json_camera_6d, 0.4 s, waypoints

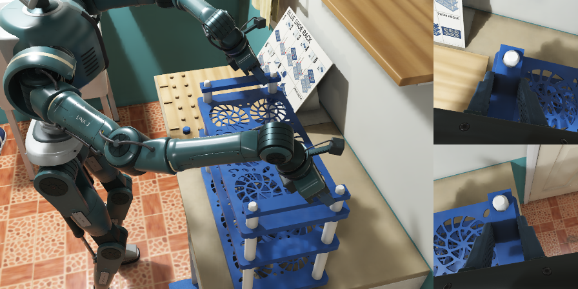R 225 102 930, 57 50 65, 23 66 -71, 31. L 125 -189 1239, 56 51 65, 23 67 -71, 31. Base. Camera 1086, -1 -73 -69
{"right": {"position": [0.225, 0.102, 0.930], "rotation": [0.789, -0.555, -0.264, 0.230, 0.664, -0.711], "gripper": 0.031}, "left": {"position": [0.125, -0.189, 1.239], "rotation": [0.794, -0.549, -0.260, 0.227, 0.665, -0.711], "gripper": 0.031}, "base": [0.000, 0.000, 0.000]}

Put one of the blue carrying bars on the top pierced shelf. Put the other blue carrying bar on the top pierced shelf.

{"right": {"position": [0.225, 0.103, 0.931], "rotation": [0.788, -0.552, -0.271, 0.228, 0.671, -0.706], "gripper": 0.048}, "left": {"position": [0.125, -0.189, 1.239], "rotation": [0.800, -0.536, -0.270, 0.213, 0.674, -0.708], "gripper": 0.048}, "base": [-0.001, 0.000, 0.000]}
